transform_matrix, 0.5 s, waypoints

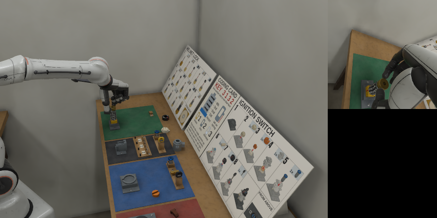R 611 12 86, 3 0 -100, 90 44 3, 15, tips 25 40 155, 24 93 156, 9 62 105, -14 57 94, -30 55 84. Base. Camera -207 -997 800, 66 57 -49, 64 -76 -1
matrix: -0.436 0.900 0.031 0.611 0.900 0.436 0.004 0.012 -0.010 0.029 -1.000 0.086; gripper: 0.015; thumb: 0.025 0.040 0.155; index: 0.024 0.093 0.156; middle: 0.009 0.062 0.105; ring: -0.014 0.057 0.094; little: -0.030 0.055 0.084
base: 0.000 0.000 0.000

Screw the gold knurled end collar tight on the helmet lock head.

matrix: -0.937 0.349 0.009 0.612 0.349 0.937 0.032 0.013 0.002 0.033 -0.999 0.087; thumb: 0.024 0.040 0.154; index: 0.024 0.092 0.156; ring: -0.014 0.058 0.093
